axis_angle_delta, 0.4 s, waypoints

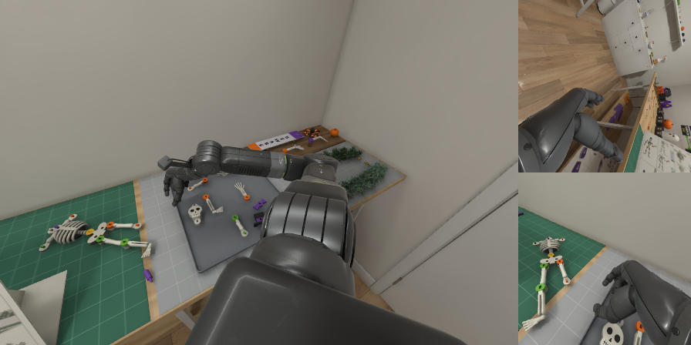R 427 -359 84, 21 42 -88, 89 -45 0, 24, tips 15 19 124, 15 74 126, 6 43 74, -10 40 66, -21 39 60. L 403 608 102, 100 0 -6, 3 -82 57, 96, tips 15 12 123, 21 -106 124, 4 -106 125, -13 -107 122, -28 -104 102. Base. Head -69 41. Camera 31 -79 554, 25 -70 -66, -93 -36 2

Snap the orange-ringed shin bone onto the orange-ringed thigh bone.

right position: -2.6 -3.7 -0.1; rotation: 0.00 0.01 -1.00 27.6; gripper: 2.4; thumb: 0.0 0.0 0.0; index: 0.0 0.0 0.0; middle: 0.0 0.0 -0.1; ring: 0.0 0.0 -0.1; little: 0.0 0.0 0.0
left position: 0.0 0.0 0.0; rotation: 0.34 0.90 0.28 0.1
